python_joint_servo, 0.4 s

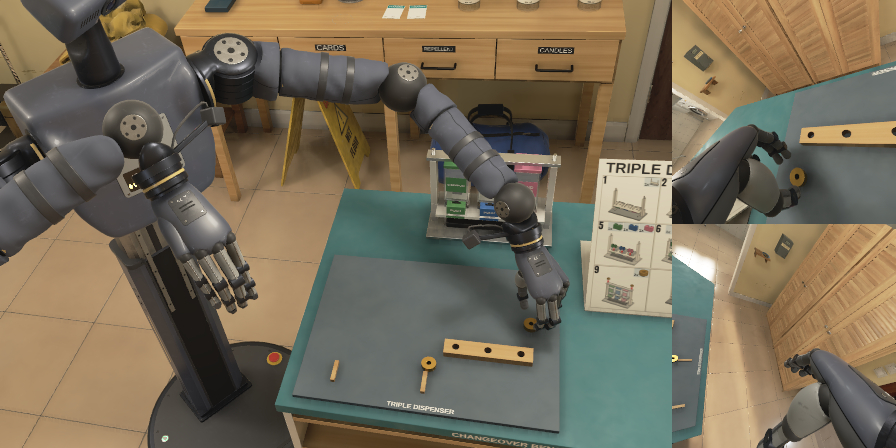R joints 111 30 -79 112 -102 98 -100, 484 -58 445, 0 0 -100, 100 0 0, 96, tips 15 -12 123, 21 106 124, 4 106 125, -13 107 122, -28 104 102. L joints 65 54 -87 58 100 -32 -20, 647 431 55, 0 0 -100, -96 28 0, 38, tips 15 -20 124, 24 -73 125, 6 -73 125, -10 -40 66, -21 -39 59. Torso joints 836. Base. Camera 1115 -275 1123, -60 39 -70, 63 77 -12
right.servo_j([1.941, 0.524, -1.379, 1.957, -1.773, 1.706, -1.745])
right.gripper.move(0.096)
right.move_thumb(0.015, -0.012, 0.123)
right.move_index(0.021, 0.106, 0.124)
right.move_middle(0.004, 0.106, 0.125)
right.move_ring(-0.013, 0.107, 0.122)
right.move_little(-0.028, 0.104, 0.102)
left.servo_j([1.143, 0.936, -1.527, 1.015, 1.741, -0.554, -0.352])
left.gripper.move(0.038)
left.move_thumb(0.015, -0.020, 0.124)
left.move_index(0.024, -0.073, 0.125)
left.move_middle(0.006, -0.073, 0.125)
left.move_ring(-0.010, -0.040, 0.066)
left.move_little(-0.021, -0.039, 0.059)
torso.move(0.836)
base.move(0.000, 0.000, 0.000)

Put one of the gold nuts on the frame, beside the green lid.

right.servo_j([1.943, 0.524, -1.377, 1.954, -1.770, 1.707, -1.747])
left.servo_j([1.124, 0.902, -1.561, 0.955, 1.816, -0.514, -0.419])
left.move_thumb(0.015, -0.021, 0.124)
torso.move(0.834)
